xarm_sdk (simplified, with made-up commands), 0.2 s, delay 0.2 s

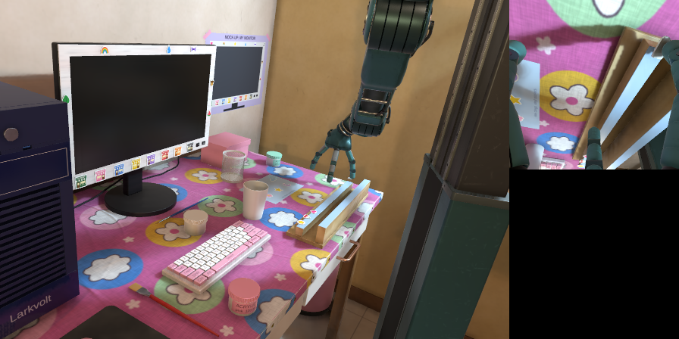R 110 -526 68, 4 11 -99, -82 57 3, 148, tips 0 -84 152, 73 42 152, -73 42 153. Base. Camera 188 798 548, 14 -92 -36, -98 -19 11
arm.set_servo_cartesian([109.7, -525.8, 67.5, 178.2, 6.5, -125.1])
arm.set_gripper_position(850)
arm.move_thumb(0.0, -84.4, 152.3)
arm.move_index(73.2, 42.3, 152.4)
arm.move_middle(-73.0, 42.1, 152.7)
base.move(0.0, 0.0, 0.0)

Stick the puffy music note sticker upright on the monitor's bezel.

arm.set_servo_cartesian([105.4, -526.7, 57.0, 178.2, 6.6, -125.1])
arm.move_thumb(0.0, -84.5, 152.2)
arm.move_index(73.4, 41.8, 152.4)
arm.move_middle(-73.1, 41.7, 152.8)
base.move(-0.1, 0.0, 0.0)
